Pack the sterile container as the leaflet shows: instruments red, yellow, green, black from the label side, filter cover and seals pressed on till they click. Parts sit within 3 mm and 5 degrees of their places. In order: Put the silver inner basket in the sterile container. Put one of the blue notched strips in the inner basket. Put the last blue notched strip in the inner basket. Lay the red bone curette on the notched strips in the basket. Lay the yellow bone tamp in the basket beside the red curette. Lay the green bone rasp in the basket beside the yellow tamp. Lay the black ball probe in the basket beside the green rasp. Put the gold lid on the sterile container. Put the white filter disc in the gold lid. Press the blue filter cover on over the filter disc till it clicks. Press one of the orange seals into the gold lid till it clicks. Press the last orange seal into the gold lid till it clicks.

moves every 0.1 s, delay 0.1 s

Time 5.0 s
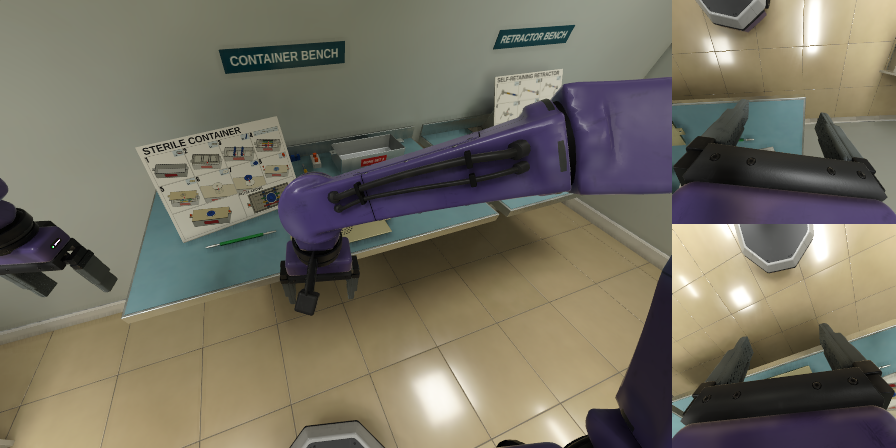C546 R495606307500600500400500491094e566515280 L387600308500600500400500491094e450512264

hold
R500498500 L500498500
R500492500e500492500 L500492500e500492500
R500483500e500483500 L500483500e500483500
R500473500e500475499 L500473500e500475499
R500467499e501471498 L500467500e501471498
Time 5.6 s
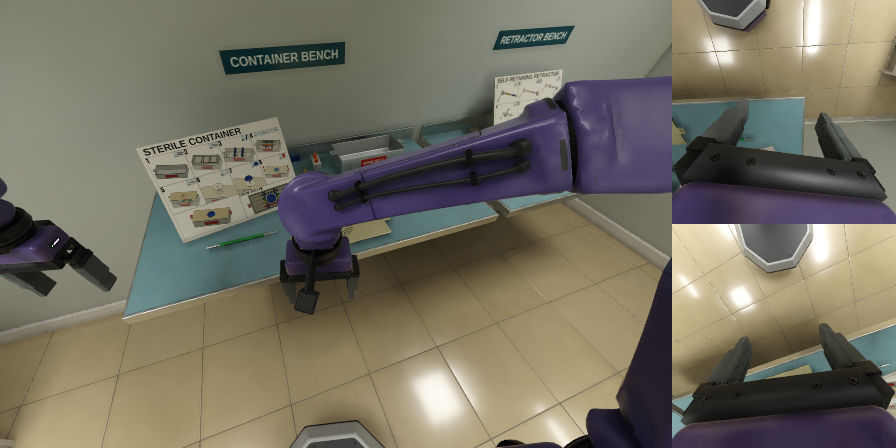C546 R495605307500600500400500491094e566515280 L387600308500600500400500491094e450512264

R500466499e501470498 L500466500e501471498
R500469500e501471499 L500469500e500471499
R500471500e500472500 L500471499e500471500
R500473500e500472500 L500472500e500471500
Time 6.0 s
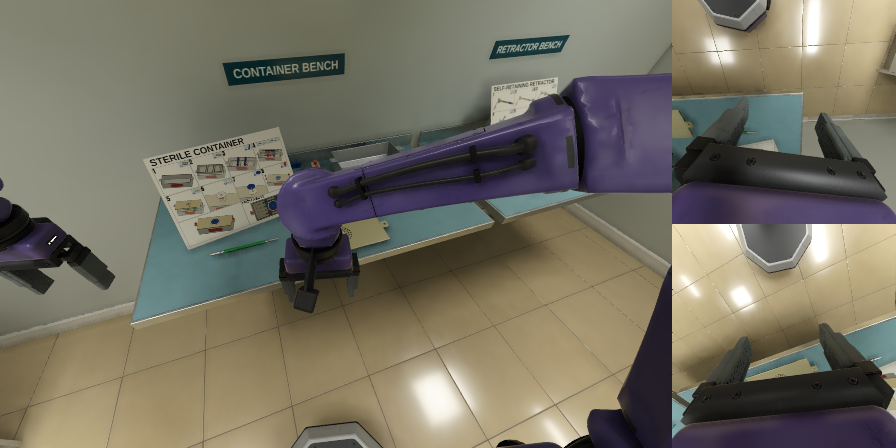C546 R495604307500600500400500491094e566514280 L387599308500600500400500491094e450512263

R500473500e500472500 L500473500e500472500
R500473500e500472500 L500473500e500472500
R500477500e499473502 L500477499e499473502
R500484500e499479503 L500484499e499479503
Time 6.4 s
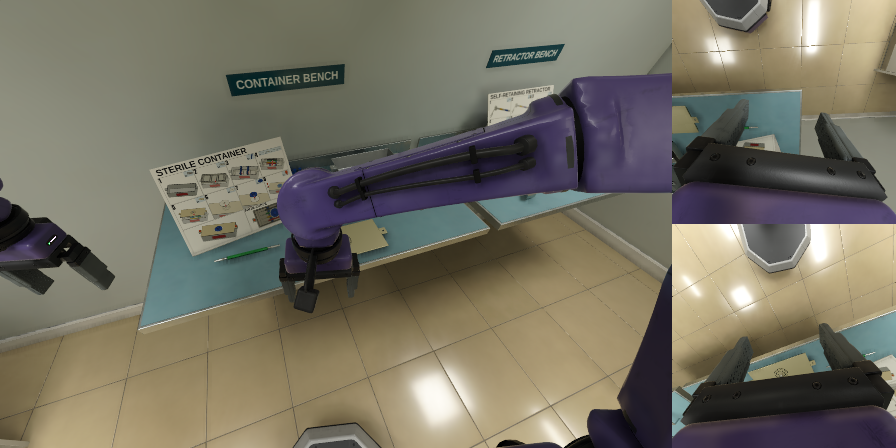C546 R495604307500600500400500491094e566514280 L387599308500600500400500491094e450512263

hold
hold
hold
hold
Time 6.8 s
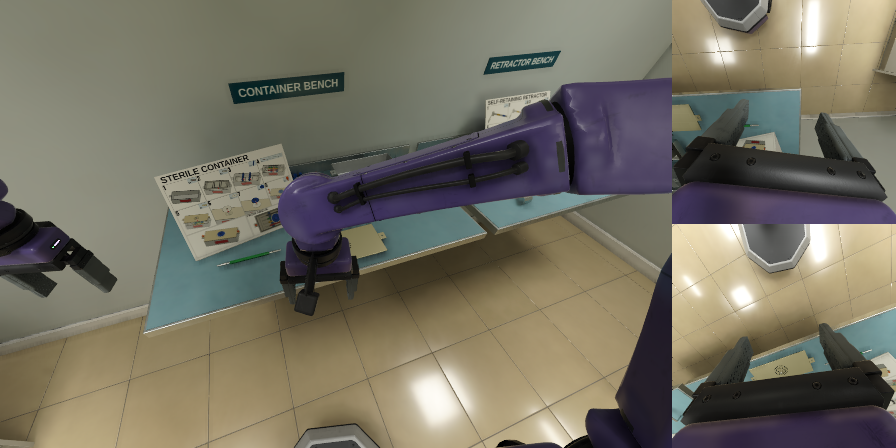C546 R495606307500600500400500491094e566515280 L387601308500600500400500491094e450512264

L501499500
hold
hold
B503500500
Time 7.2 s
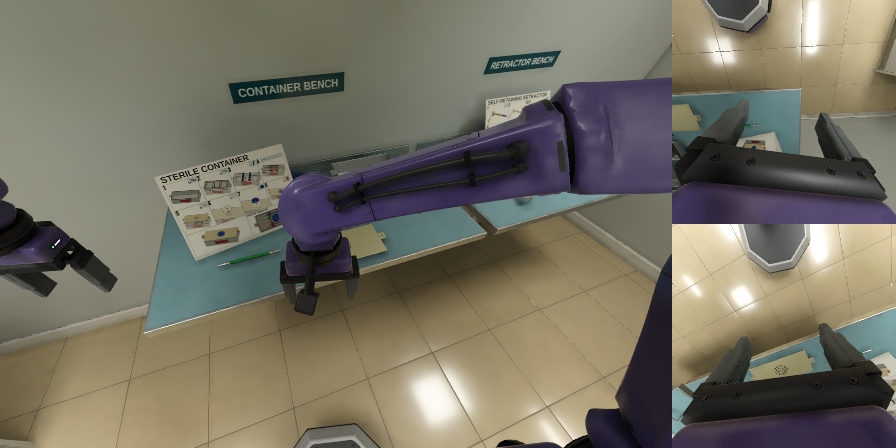C546 R495606307500600500400500491094e566515280 L387601308500600500400500491094e450512264

B509500501
B519500502
B528500503
B537500505
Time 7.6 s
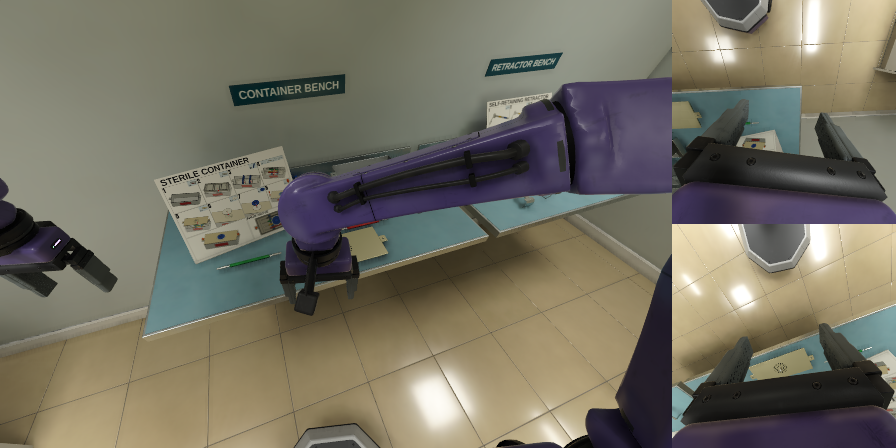C545 R495605308500600501400500491094e566515280 L387600308500600500400500491094e450512264

B544500506
B551500506
B557500507
B563501508
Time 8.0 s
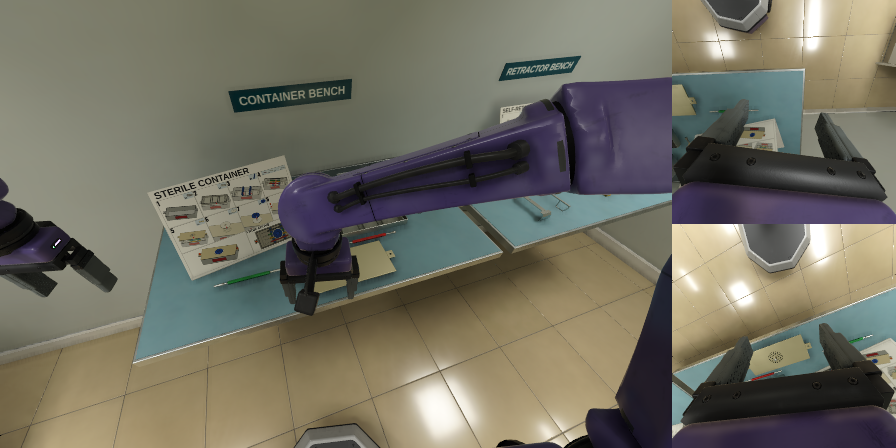C546 R495606307500600500400500491094e566515278 L387600308500600500400500491094e451512261

B567501508
B571500507
B573500506
L500500501 B573501509
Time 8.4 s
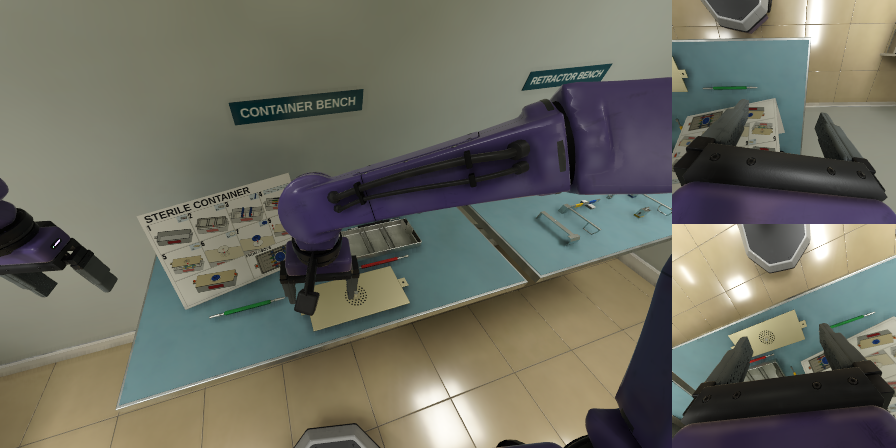C546 R495606307500600500400500491094e567515277 L387601308500600500400500491094e451512260

B572501509
B571501507
B569500506
B565500507
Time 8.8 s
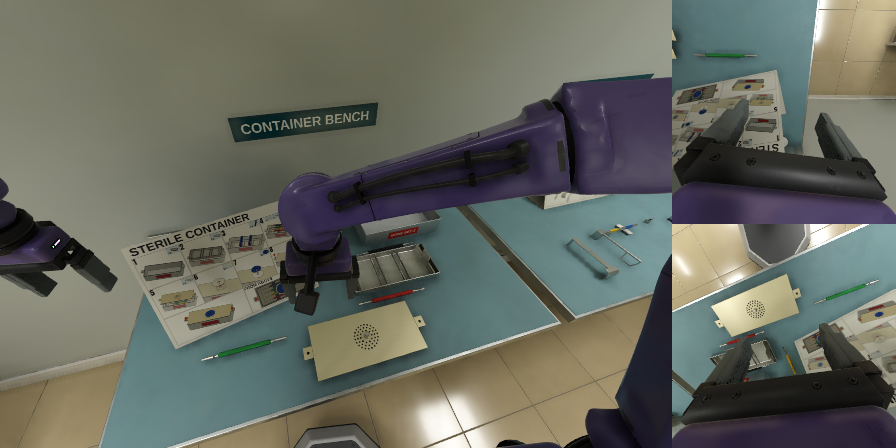C546 R495606307500600500400500491094e567515277 L387601308500600500400500491094e451512261

B561500507
B555501507
B548500506
B540500504
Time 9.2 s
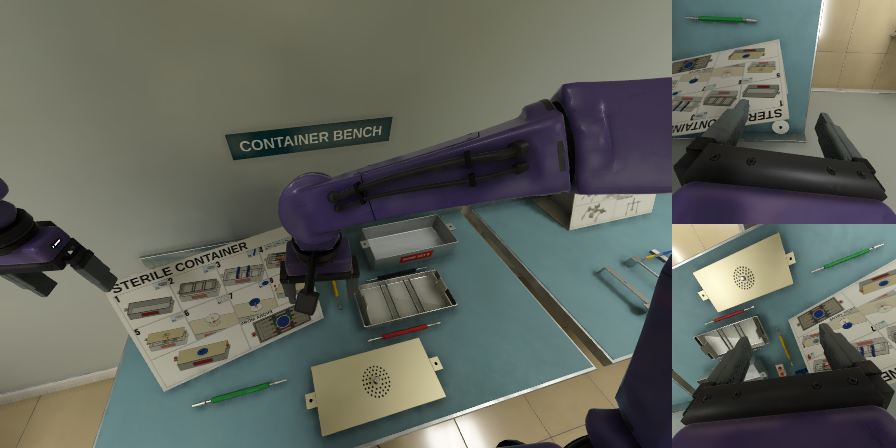C546 R495606307500600500400500491094e566515277 L387601308500600500400500491094e450512261

B532500503
B523500503
B514500502
hold
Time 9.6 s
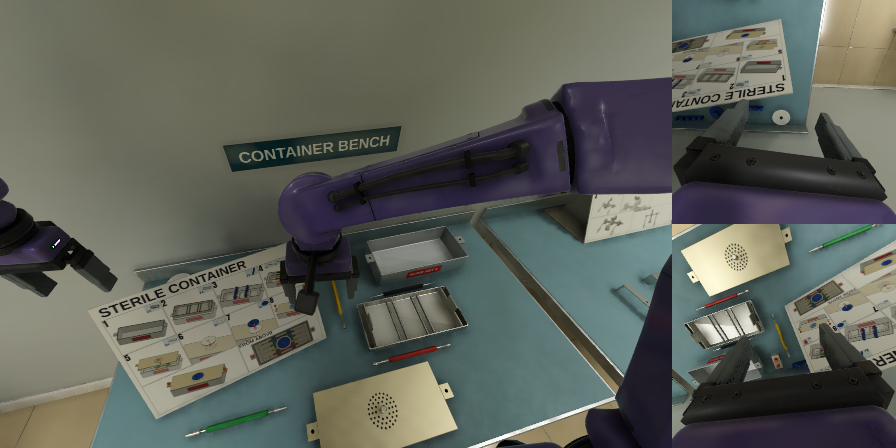C546 R495606307500600500400500491094e566515279 L387601308500600500400500491094e450512262

hold
hold
hold
hold
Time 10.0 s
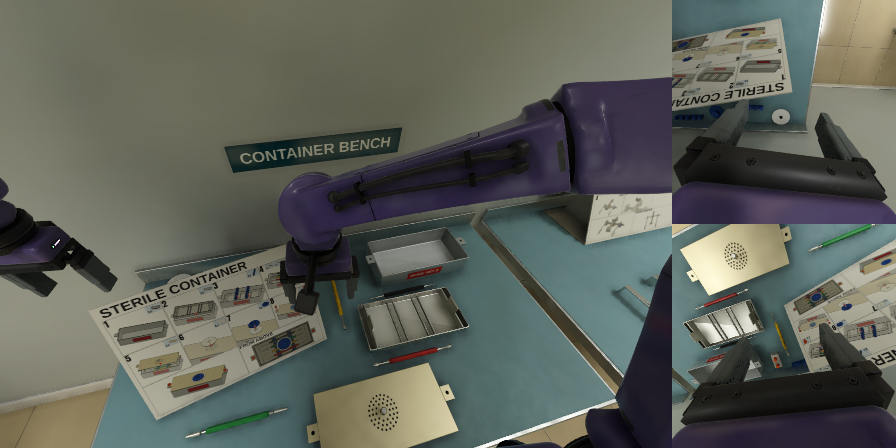C546 R495606307500600500400500491094e566515281 L387600308500600500400500491094e450512265

hold
hold
hold
hold
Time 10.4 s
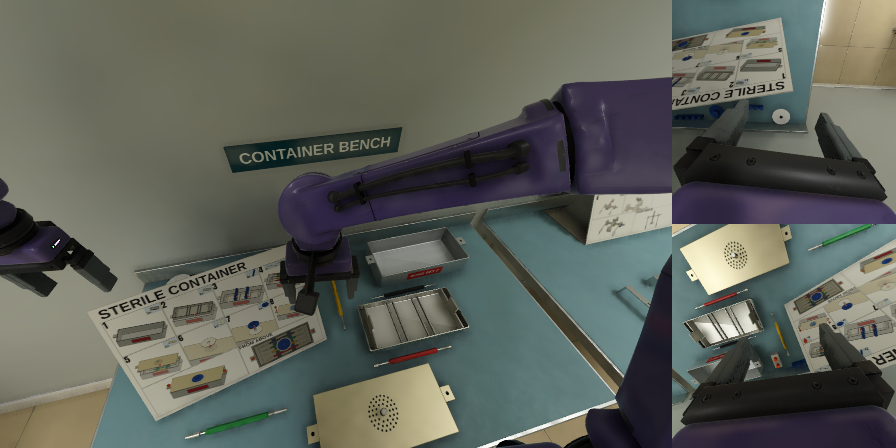C546 R495606307500600500400500491094e566515280 L387601308500600500400500491094e450512264

hold
hold
R501502501500500500460
R507513503500499500460
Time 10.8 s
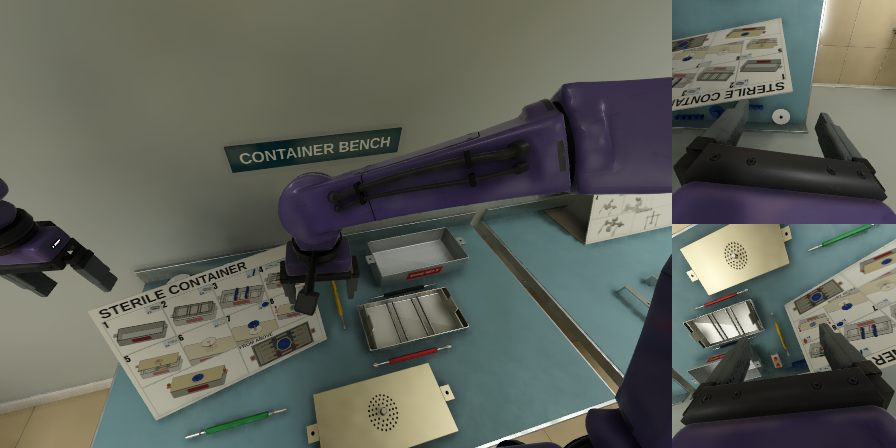C546 R495606307500600500400500491094e566515280 L387601308500600500400500491094e450512264

R516528506500498500460
R525544510500497500466
R532556513500496500500e509517521
R535562515500495500500e509520525
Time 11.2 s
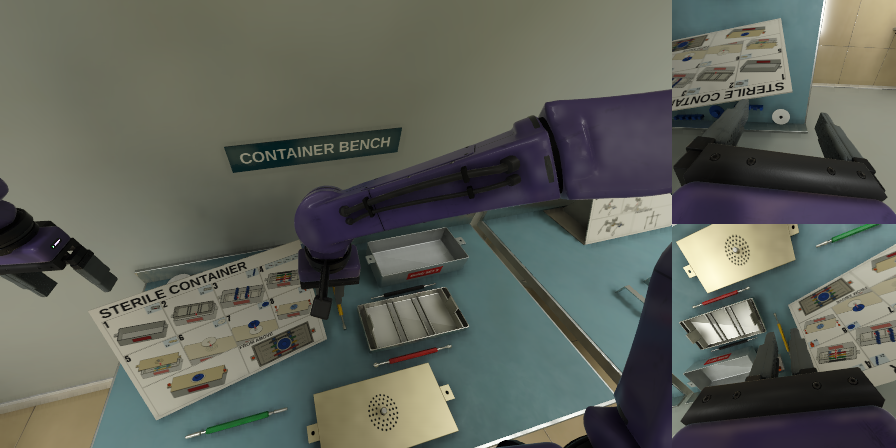C546 R500615309500600500401500489020e567516283 L387601308500600500400500491094e450512264

R537565515500495500500e508523526
R537566515500495500500e506525526
R537566515501495500500e504527526
R537566514501495500500
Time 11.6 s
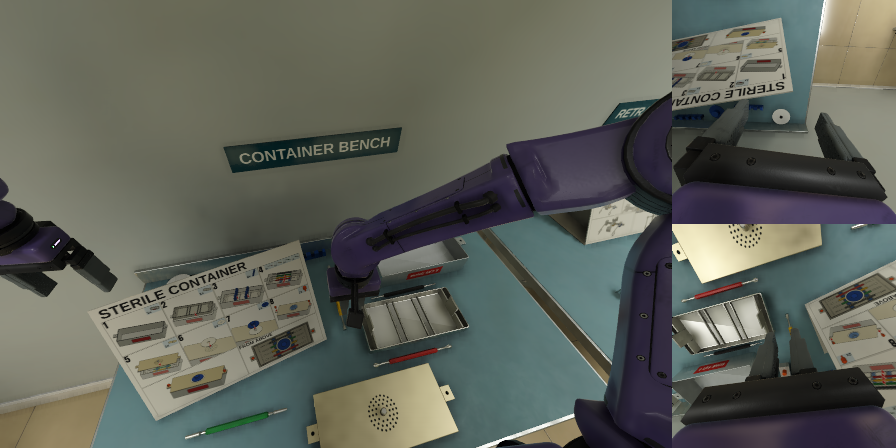C546 R511635314500600500401500484020e569523291 L387601308500600500400500491094e450512264

R536564514501496500500
R532556513500496500500
R526545511
R517528507
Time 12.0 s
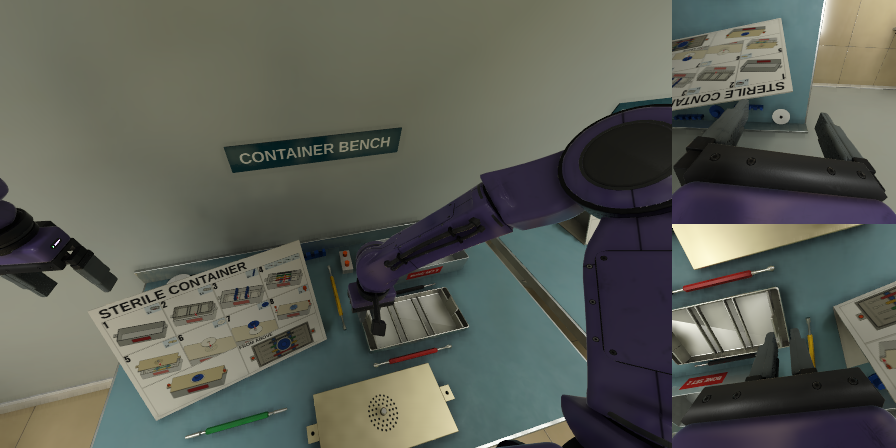C546 R522655318500600500402500479020e570532299 L387601308500600500400500491094e450512264

R509514503501499500500
hold
R501501500
hold
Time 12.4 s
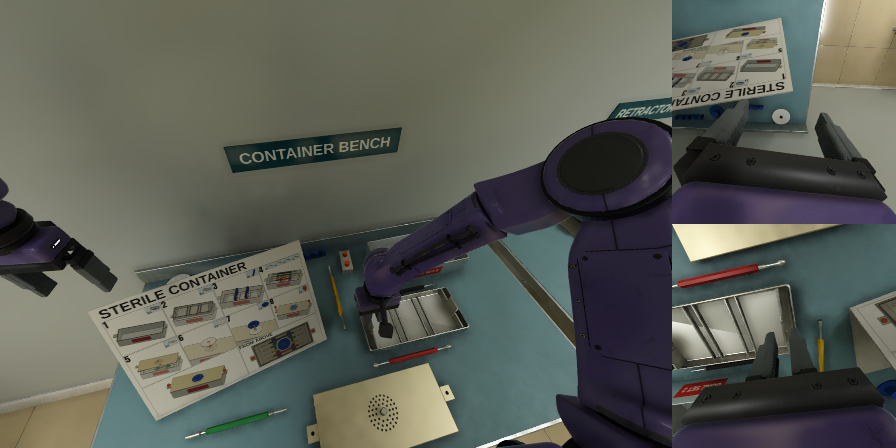C546 R525660320500600500402500478020e570536301 L387601308500600500400500491094e450512264

hold
R500509501e499508505
R501518501
R501525500500501500500
R501526500
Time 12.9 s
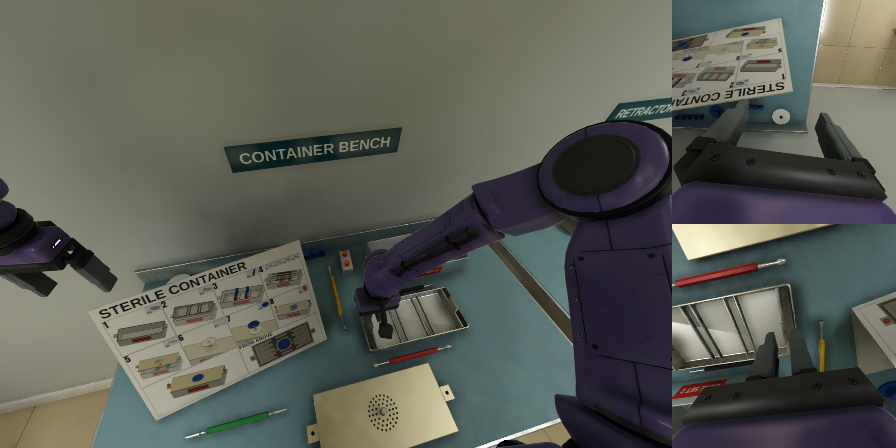C546 R525662320500600500402500478020e569538302 L387601308500600500400500491094e450512264

R500523500
R500519500500500500500
R500512500
hold
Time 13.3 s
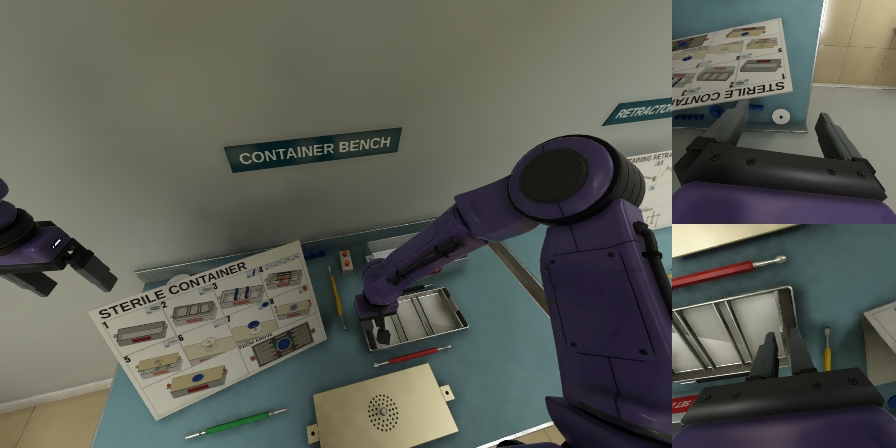C546 R525670320500600500402500479020e565542305 L387601308500600500400500491094e450512264

hold
hold
hold
R500500500500500500480
hold
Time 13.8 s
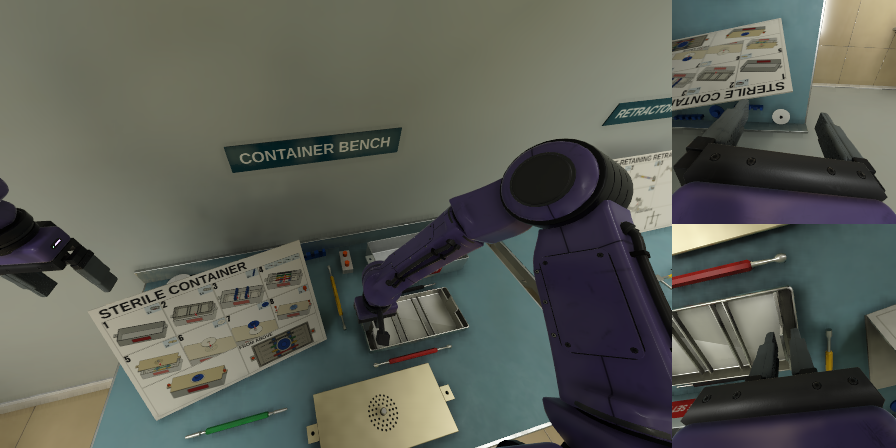C546 R525671320500600500402500478020e564543306 L387601308500600500400500491094e450512264

hold
hold
R500494500
R500483500
R501469503e519483489
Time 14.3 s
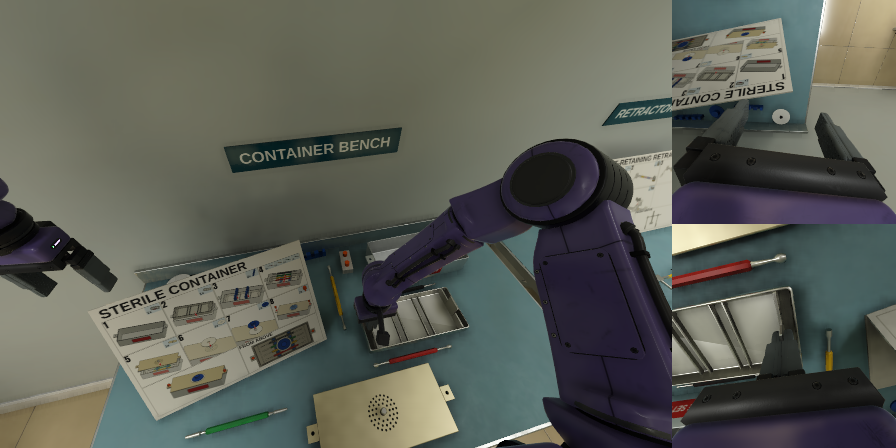C546 R525671320500600500402500479004e564543306 L387601308500600500400500491094e450512264

R502457505e525478485
R503450511e529478482
R505448517e530480482
R507452526
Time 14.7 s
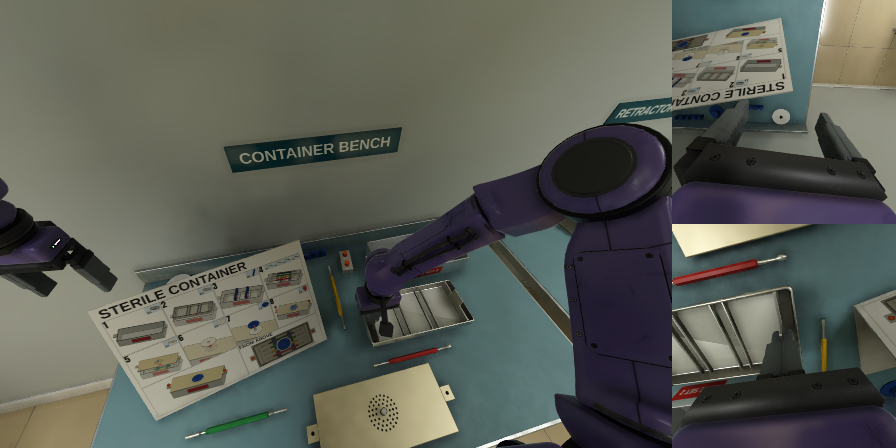C546 R526660321499600500402500479004e572537302 L387600308500600500400500491094e450512264

R509459535
R511470543500499499500
R513480549
R513490553500499499500e508518509
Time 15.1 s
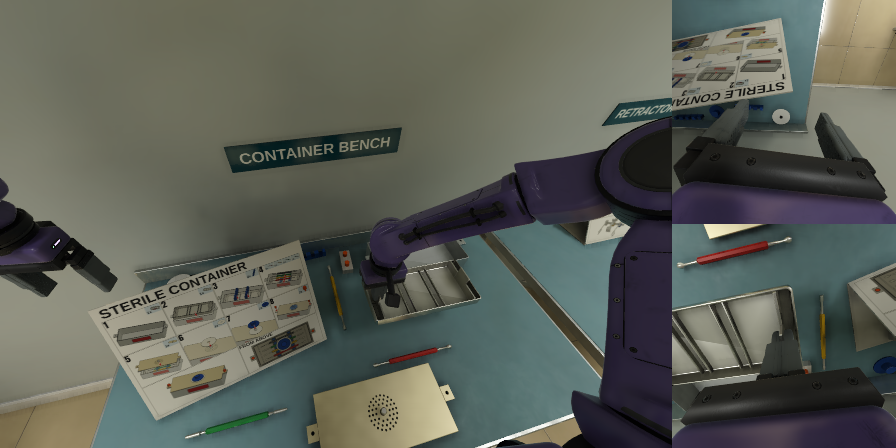C546 R528647331499600500402499478004e580534298 L387601308500600500400500491094e450512264

R514498554
R515504554
R515507554501499499500
R514509553
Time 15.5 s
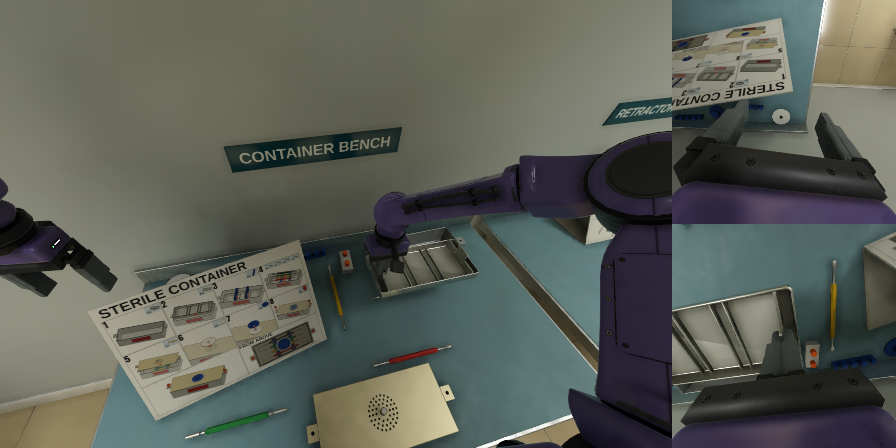C546 R532644348499600499403499477004e582540301 L387600308500600500400500491094e450512264

R513510551
R512509546e491529515
R510508539501500499500
R508506528
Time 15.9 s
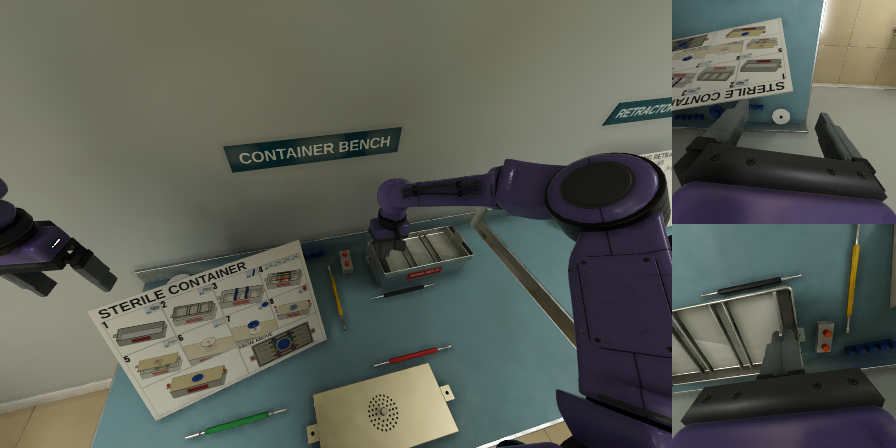C546 R537648364499600499403499476004e580549306 L387600308500600500400500491094e450512264

R504503516
R502501507
hold
hold
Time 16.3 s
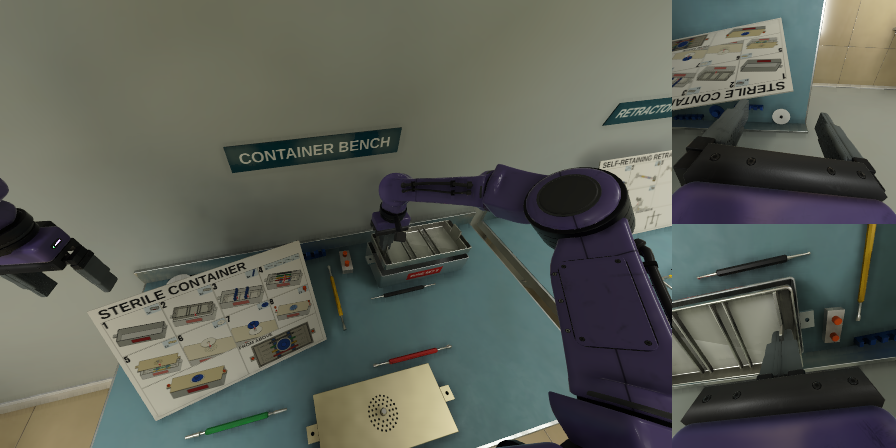C546 R539649371499600500403499476004e578555308 L387601308500600500400500491094e450512264

hold
hold
R499510499501500498500
R498522498502500497500
R498534497
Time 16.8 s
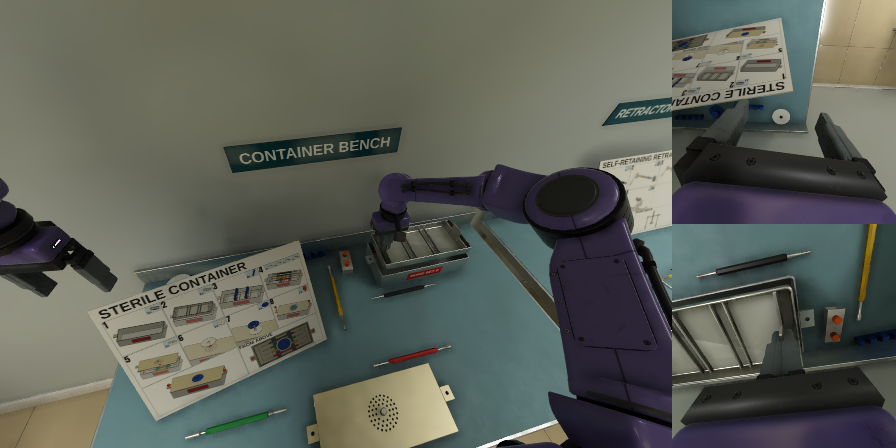C546 R539650371500600500403500476004e578555308 L387601308500600500400500491094e450512264

R499539498
R500539499501500499500
R501537500
R501530500
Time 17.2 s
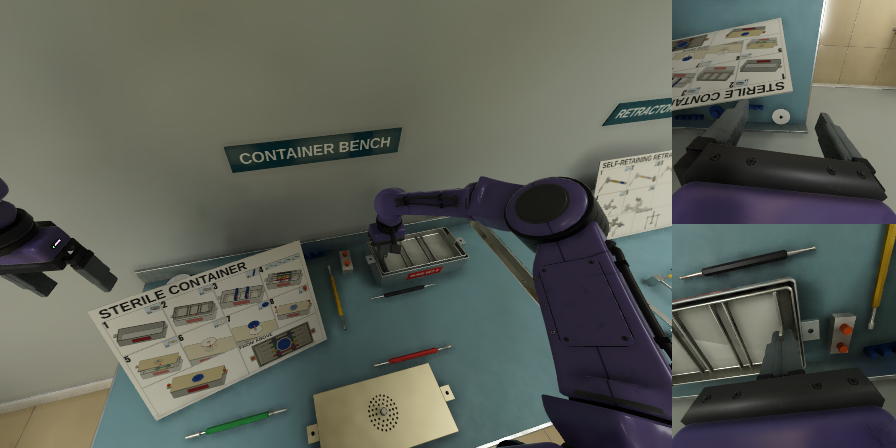C546 R538661371501600501403501476004e575560310 L387601308500600500400500491094e450512264

R500523499
R500513499
hold
hold
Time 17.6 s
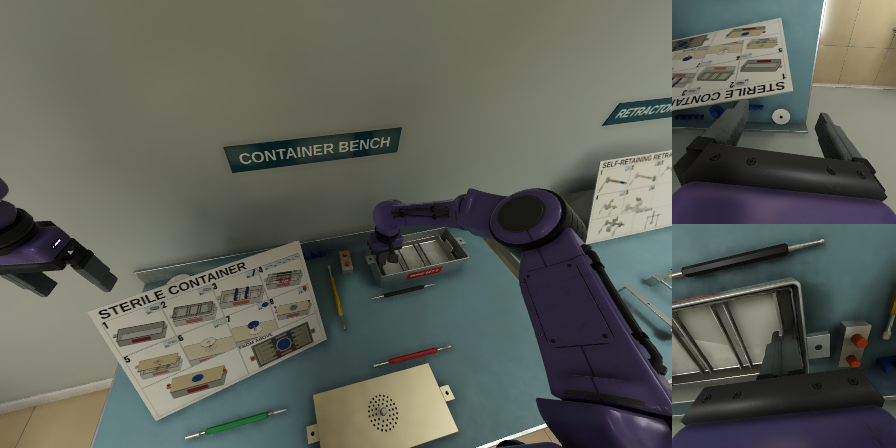C546 R538670371501600501403501476004e573566312 L387601308500600500400500491094e450512264

hold
R500501500501500500510 L500500506500495500460
R500499500 L501500512500489500460
R500487500e505493499 L501500520500482500460
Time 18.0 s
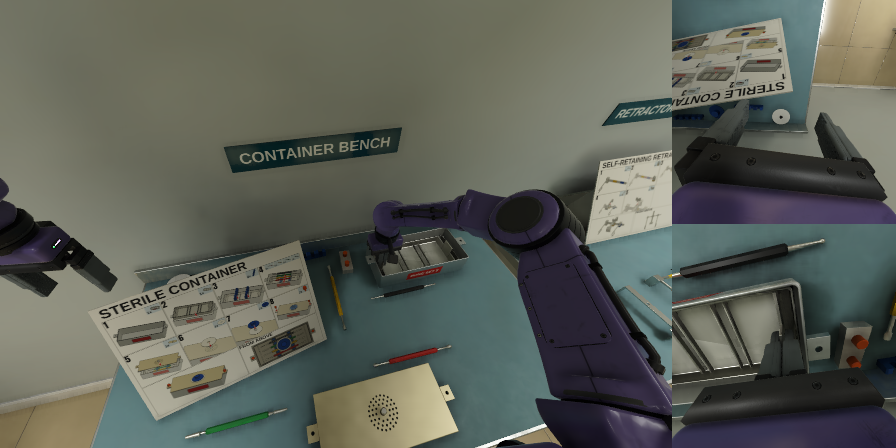C546 R538670371501600501403501476014e573566312 L387601308500600500400500490080e450512264

R500472501e508485497 L501501525500478500472
R500459500 L502502527500475500500
R502452499500499500500 L503503528500474500500
R506456490499495500500 L503505527500474500500e495509514
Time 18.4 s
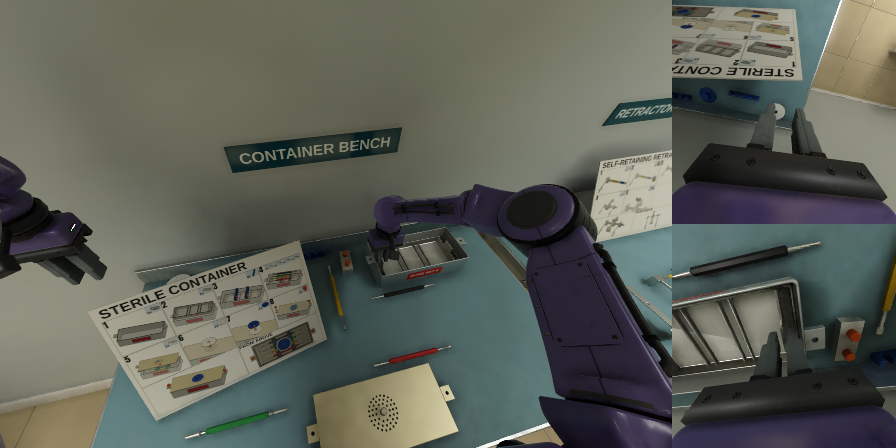C546 R538664371501600502403501476014e575562311 L387601315500600500405500469026e450515269

R512463479499490500500 L504507527500474500500e493508513
R518475466499484500500 L505510527501474500500e491508512
R524483457499480500500 L507513527501474500500e490507511
R528491452498478500500 L508516526501474500500e493509513
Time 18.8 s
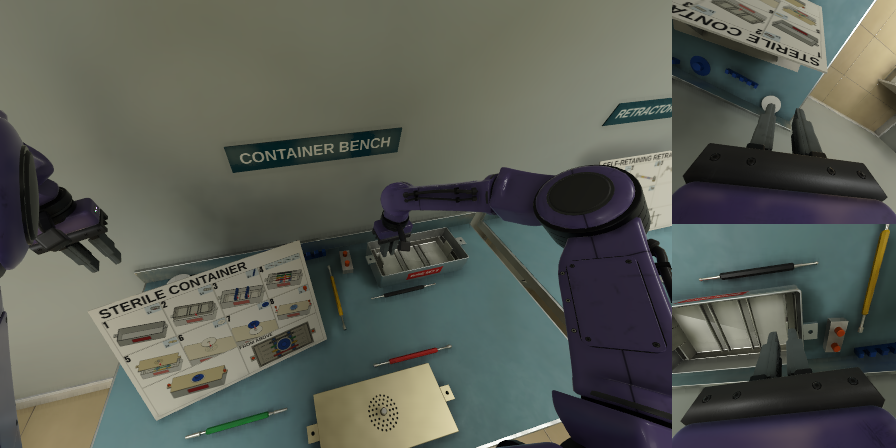C546 R541651366501600502405501468014e582552306 L388603324500600499417500443026e448518273

R528496451498477500500 L509519525501474500500e495512515
R524499456498479500500 L510523525500473500500e495512514
R519500464499483500500 L511527524500473500500e495513515
R511500477499489500500 L513531523500473500500
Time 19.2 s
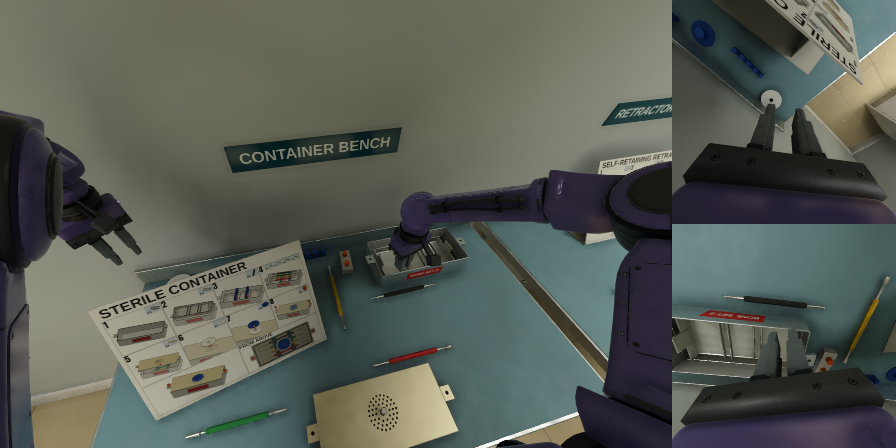C546 R549649351500600501415501447014e595546299 L391609332500600500437500422026e446522278

L514536522501474500500
L517542521501474500500e500520518
L519547520501474500500e500522519
L521553518500474500500e502526520
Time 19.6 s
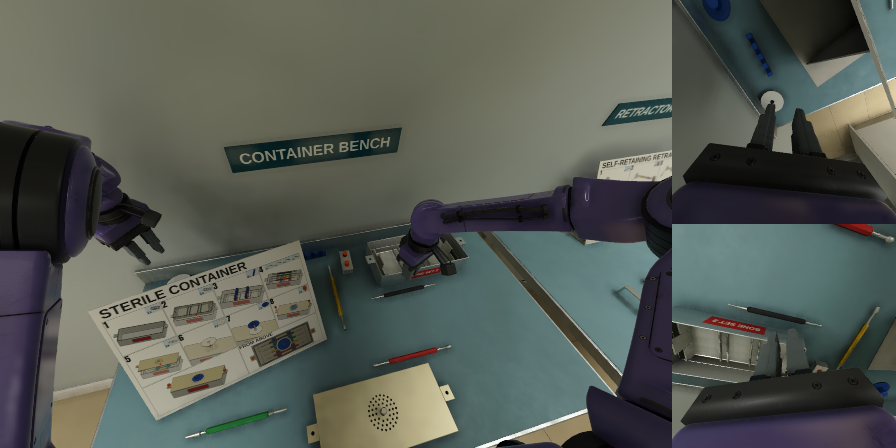C546 R552649346500600501421500439014e599546296 L395619339500600500462500407026e446527284

L523558517500474500500e501528521
L524561516500474500500e499531521
L525564516501473500500
L524566516501474500500
